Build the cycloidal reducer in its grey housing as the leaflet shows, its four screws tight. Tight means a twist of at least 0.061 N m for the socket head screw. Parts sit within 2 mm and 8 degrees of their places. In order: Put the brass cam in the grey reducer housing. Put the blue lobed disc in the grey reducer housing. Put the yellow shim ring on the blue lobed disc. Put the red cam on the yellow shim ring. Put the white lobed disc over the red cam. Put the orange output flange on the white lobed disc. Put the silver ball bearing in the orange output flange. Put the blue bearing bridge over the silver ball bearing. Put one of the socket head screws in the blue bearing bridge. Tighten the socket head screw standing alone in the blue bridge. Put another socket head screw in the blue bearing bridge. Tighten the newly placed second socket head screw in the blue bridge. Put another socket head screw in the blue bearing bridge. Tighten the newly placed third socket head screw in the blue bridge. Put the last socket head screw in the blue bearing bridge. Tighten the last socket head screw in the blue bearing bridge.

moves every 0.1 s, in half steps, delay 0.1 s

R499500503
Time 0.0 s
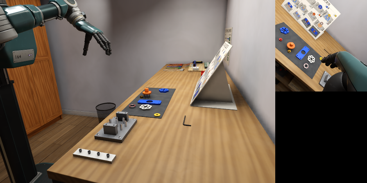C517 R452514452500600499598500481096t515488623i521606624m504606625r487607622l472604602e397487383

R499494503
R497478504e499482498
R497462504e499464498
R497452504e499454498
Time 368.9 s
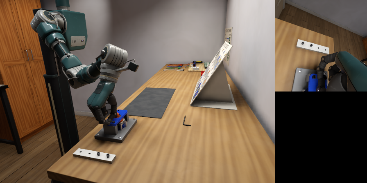C517 R472566383516598508443516419000t516540606i522548607m506545563r490543556l478542550e425542457

Ri501493496
hold
R499498503500500500500t502506497i501494496m500500501
Rt502502498i500500498m500499505r500498504l501499503
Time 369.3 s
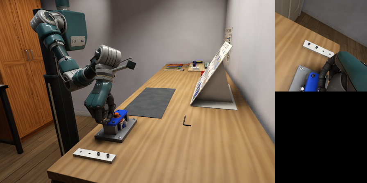C517 R471566383515598508451515414000t516540606i520549607m506545563r490543556l478542551e422544458

Rt501497500i498507500m500501507r500496505l501497504
Rt501495501i497510501m500499509r500499505l500499504
Rm500499507r500500503l500499503
Rm500500502r500500502
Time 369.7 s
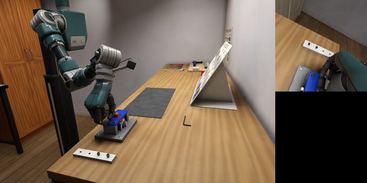C517 R471566383515598508451515414000t518538606i519555607m506545570r490540561l479539555e422544458

Rm500500501r500500502l500500502
Rr500500502l500500502
Ri499501501r500500502
Rr500500502l500500502
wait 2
R499498503
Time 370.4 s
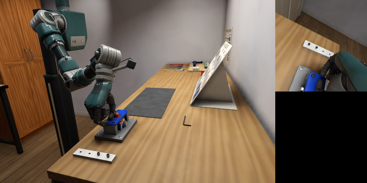C517 R471566383515598508451515414001t518535607i518559608m506544574r490541566l478539560e422544458

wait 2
R499498503499496498500
R496498502496474497500
R496500502491452496500i500501500
R496500502490442494500
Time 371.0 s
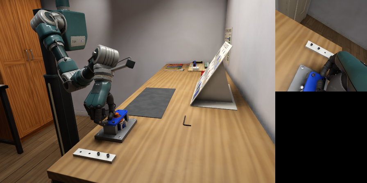C517 R471566383515598509463514408001t518535607i518559608m506544574r490541566l478539560e420545458

R498498501490440494500
R498498501490440494500i499500500
R498498501490440494500i500499500
R498498501492442493500
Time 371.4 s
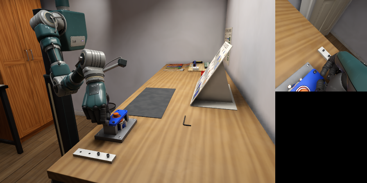C517 R471566383515598508508507401002t518535607i518560608m506544574r490541566l478539560e409550457

R496498502492446493500
R496498502492448493500
R498498501493460495500
hold
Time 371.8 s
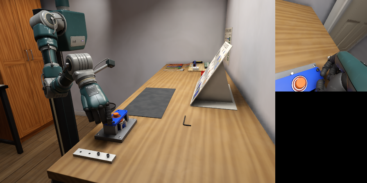C517 R471566383515598508546500411002t518535607i518559608m506544574r490541566l478539560e398552453

Rt499500499
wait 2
R498498501500500500500
hold
Rt499501500
hold
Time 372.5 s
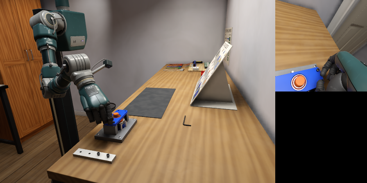C517 R471566382516598508550499413002t517534607i518559608m506544574r490541566l478539560e396551452

Rt499502500
hold
Rt500500499i501495500
hold
Ri500494500
Rt500501500i500499499
R497500504t500504499i500498498m500500499r500500499l501500499
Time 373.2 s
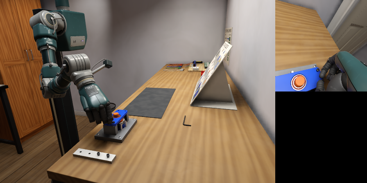C517 R471566382516598508550499413000t517534606i519554608m506544574r490541566l478539560e396551452

R499502503t501506498i501496497m500500497r500500497l501500497
R499502503t501507497i501495497
R499502503m500500497r500500497l501500497
R498502501t500507497i501496498m500500497r500500497
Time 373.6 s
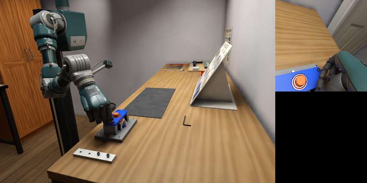C517 R471566383516598508550499413000t519537605i520551606m506544571r490540563l479539557e396551453

Rm500500497r500500497l500500498
R498502501i500497499m500500497r500500497l500500498
Rt499505498m500500497r500500497l500500498
R499502503t499506498i500496499m500500497l500501498
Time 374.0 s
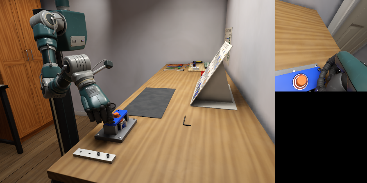C517 R471567383516598508550499413000t519539605i520549605m506544567r490540560l479539554e396552453

Rm500500497r500501498l500501498
Ri501496498m500501498
Rt500507497i501495497m500501498r499501499l500501499
R499504503r499501499l500501499
hold
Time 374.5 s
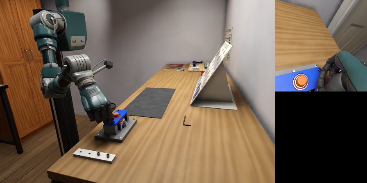C517 R471566383516598508550499413000t519539605i520549606m507545563r490541557l478541552e396552453

Rr500501499
Rr500501499
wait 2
R499498503500500500500t500506498i501497498m500500501r500500501
Rt499500499i499504500m500501503r500500503l500499501
Rt498494501i498511501m500498508r500498508l501498506
Rt498491503i498513502m500499507r500499506l501498507
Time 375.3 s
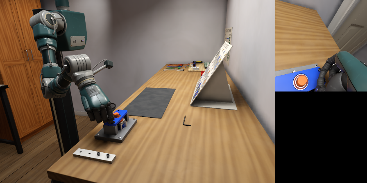C517 R471566383516598508550499413000t519540605i520550606m507545564r490542557l478541551e396552453

Rt499491503m500499507r500499503
R499500503t499492502m500500505r500500502l500500503
Rt500494501r500500502
Rt500495500r500500502
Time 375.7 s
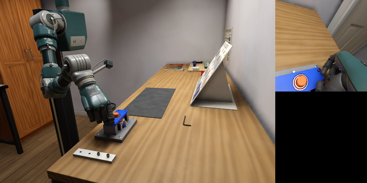C517 R471566383516598508550499413007t518532607i518563608m507543573r490541564l479539558e397552453

hold
hold
Rt500501500i500498499m500500499
Rt500505499i500496498m500500497r500500498l500500498
Rt500508498i501493497r500500497
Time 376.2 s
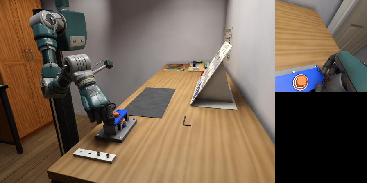C517 R471566383516598508550499413010t518528606i518563608m507543574r490541565l479539559e397552453

Rt500501501i500502501m500500501r500499501l500500501
Rt500499501r500500502
Rt500497502r500500502
Ri499502501r500500501
